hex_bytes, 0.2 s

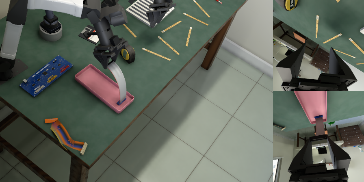R 88 1167 1033, 46 80 -39, 63 2 78, 47. L 289 1219 1348, 32 80 -51, 44 35 83, 75. Camera 1337, 13 78 61, 99 -17 0

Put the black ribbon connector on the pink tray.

9BC80C7E47DA813802802800800800800800800000
